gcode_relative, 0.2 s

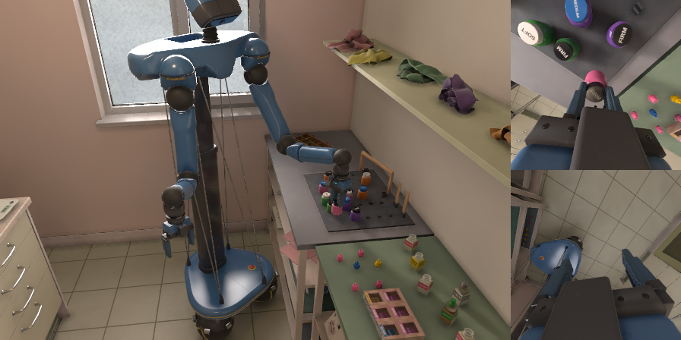R 336 -471 992, 5 -5 -100, 0 -100 5, 94. L 601 196 987, 0 -1 -100, 98 -21 1, 35. Base. Camera 1309 -1026 1947, -61 61 -50, 71 70 -2

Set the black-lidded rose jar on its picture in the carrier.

T2 G91 G1 X-28.6 Y29.1 Z15.7 A0.0 B-0.3 C2.0 S0.0
